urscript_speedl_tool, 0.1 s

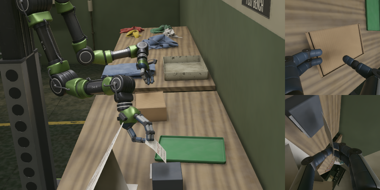R -9 613 1187, 59 47 -66, 61 -79 -2, 0, tips 0 -7 144, 12 6 146, -12 6 146. L 5 678 1991, 23 85 -47, -34 -39 -86, 46, tips 0 32 130, 12 -31 130, -12 -31 131. Base. Camera 819, -2 35 94, 100 5 0

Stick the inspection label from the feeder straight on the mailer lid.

speedl(in_tool([-0.002, 0.000, -0.005, 0.00, 0.00, 0.00]), a=5) # right
rq_move(255) # right
set_thumb([0.000, 0.000, 0.000]) # right
set_index([0.000, 0.000, 0.000]) # right
set_middle([0.000, 0.000, 0.000]) # right
speedl(in_tool([-0.175, -0.079, -0.004, -0.19, 0.18, -0.31]), a=5) # left
rq_move(162) # left
set_thumb([0.000, 0.000, 0.000]) # left
set_index([0.000, 0.000, 0.000]) # left
set_middle([0.000, 0.000, 0.000]) # left
set_base([0.000, 0.000, 0.00])
